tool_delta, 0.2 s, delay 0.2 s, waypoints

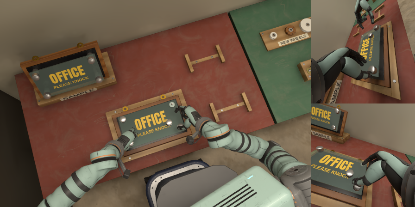R 100 1066 194, -50 86 -8, -15 0 99, 33, tips 13 8 105, 13 71 105, 5 37 63. L -79 1073 111, 0 100 0, -52 1 -85, 28, tips 13 -19 105, 18 -60 105, 3 -60 105. Base. Camera 1163, 1 97 23, 100 -2 0

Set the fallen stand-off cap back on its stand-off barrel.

R501497507500500500496t500504500i500495500m500500500 L500500500499500501501t500500500i500500500m499499500 B500500500
